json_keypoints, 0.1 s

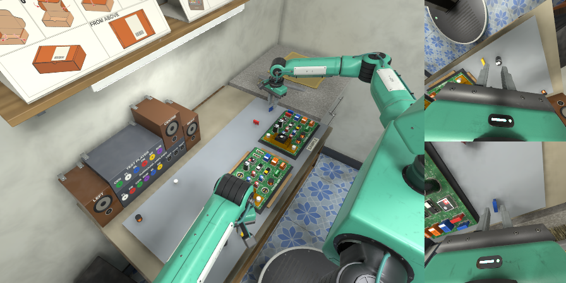R 610 -494 60, 0 0 -100, 98 -22 -1, 24. L 362 216 168, 0 0 -100, 66 75 0, 29. Base. Camera 199 467 867, 45 -52 -73, -78 -62 -4
{"right": {"points": [610.5, -494.0, 179.7, 588.4, -488.9, 59.8, 631.5, -498.7, 59.6]}, "left": {"points": [362.7, 215.6, 287.7, 378.4, 234.2, 167.7, 346.5, 197.5, 167.7]}, "base": [0.0, 0.0, 0.000]}

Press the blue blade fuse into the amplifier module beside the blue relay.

{"right": {"points": [610.6, -493.9, 176.8, 589.1, -489.4, 56.7, 632.2, -499.2, 56.8]}, "left": {"points": [362.3, 216.1, 287.7, 378.0, 234.6, 167.7, 346.1, 197.9, 167.8]}}
